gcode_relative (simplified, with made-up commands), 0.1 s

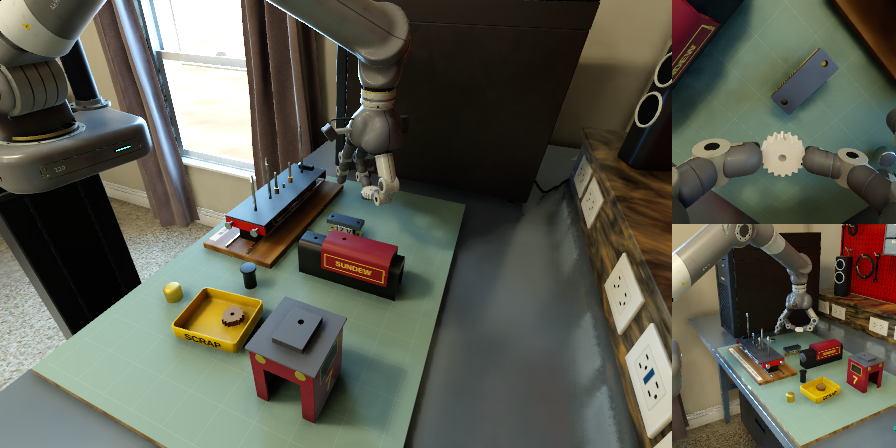R 663 302 113, 1 0 -100, -78 63 0, 30, tips 0 -29 158, 30 95 176, 0 25 159, -30 96 176. Base. Camera 938 -273 456, -44 71 -55, 84 54 2

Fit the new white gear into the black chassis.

G91 G1 X-13.1 Y-2.1 Z14.5 A-0.1 B0.1 C1.2 S15.4
